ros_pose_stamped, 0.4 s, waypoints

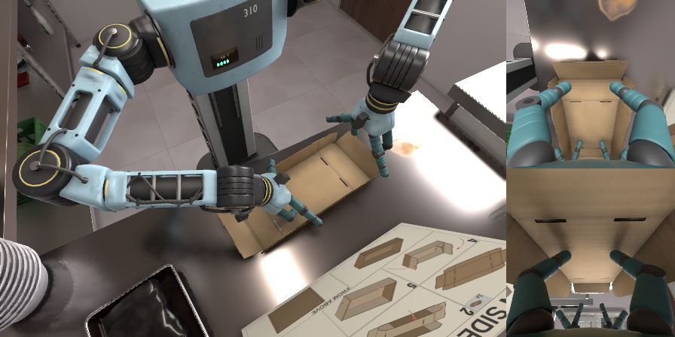R 431 -66 28, 0 56 -83, -100 0 0, 52, tips 19 -34 131, 19 34 131, -19 92 115, -19 -94 114. L 430 136 78, -1 -4 -100, 100 -1 -1, 52, tips 19 34 131, 19 -34 131, -19 -93 115, -19 92 115. Base. Camera 634 -245 617, -46 21 -86, 52 85 -7
right_pose: {position: {x: 0.4311, y: -0.0656, z: 0.0277}, orientation: {x: -0.674, y: 0.677, z: 0.209, w: 0.209}}
right_gripper: {position: 0.0525}
right_thumb: {thumb_x: 0.0186, thumb_y: -0.0342, thumb_z: 0.1308}
right_index: {index_x: 0.0186, index_y: 0.0345, index_z: 0.1309}
right_middle: {middle_x: -0.0186, middle_y: 0.0921, middle_z: 0.1150}
right_ring: {ring_x: -0.0186, ring_y: -0.0938, ring_z: 0.1136}
left_pose: {position: {x: 0.4305, y: 0.1357, z: 0.0779}, orientation: {x: 0.711, y: 0.703, z: -0.016, w: 0.012}}
left_gripper: {position: 0.0524}
left_thumb: {thumb_x: 0.0187, thumb_y: 0.0341, thumb_z: 0.1311}
left_index: {index_x: 0.0186, index_y: -0.0345, index_z: 0.1309}
left_middle: {middle_x: -0.0186, middle_y: -0.0929, middle_z: 0.1145}
left_ring: {ring_x: -0.0186, ring_y: 0.0924, ring_z: 0.1151}
base: {forward: 0.0000, left: 0.0000, turn_left: 0.000}

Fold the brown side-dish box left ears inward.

right_pose: {position: {x: 0.4312, y: -0.0647, z: 0.0167}, orientation: {x: -0.675, y: 0.678, z: 0.204, w: 0.207}}
right_thumb: {thumb_x: 0.0186, thumb_y: -0.0339, thumb_z: 0.1305}
right_index: {index_x: 0.0186, index_y: 0.0346, index_z: 0.1308}
right_middle: {middle_x: -0.0186, middle_y: 0.0912, middle_z: 0.1160}
right_ring: {ring_x: -0.0186, ring_y: -0.0898, ring_z: 0.1166}
left_pose: {position: {x: 0.4298, y: 0.1399, z: 0.0497}, orientation: {x: 0.696, y: 0.692, z: -0.139, w: 0.133}}
left_gripper: {position: 0.0519}
left_thumb: {thumb_x: 0.0188, thumb_y: 0.0345, thumb_z: 0.1317}
left_index: {index_x: 0.0186, index_y: -0.0343, index_z: 0.1307}
left_middle: {middle_x: -0.0186, middle_y: -0.0923, middle_z: 0.1142}
left_ring: {ring_x: -0.0186, ring_y: 0.0924, ring_z: 0.1154}
base: {forward: -0.0001, left: 0.0000, turn_left: 0.000}
